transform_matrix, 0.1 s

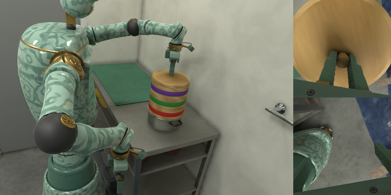R 239 -380 892, -1 0 -100, 1 -100 0, 110. L 533 34 1178, 1 0 -100, -24 -97 0, 20. Base. Camera 172 -969 1579, 21 86 -47, 98 -18 10
right matrix: 1.000 0.008 -0.008 0.239 0.008 -1.000 -0.004 -0.380 -0.009 0.004 -1.000 0.892; gripper: 0.110
left matrix: 0.970 -0.241 0.013 0.533 -0.241 -0.970 -0.001 0.034 0.013 -0.002 -1.000 1.178; gripper: 0.020
base: 0.000 0.000 0.000

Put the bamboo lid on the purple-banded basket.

right matrix: 1.000 0.008 -0.008 0.239 0.008 -1.000 -0.004 -0.380 -0.008 0.004 -1.000 0.892
left matrix: 0.971 -0.241 0.012 0.532 -0.241 -0.971 -0.002 0.034 0.012 -0.001 -1.000 1.174; gripper: 0.000
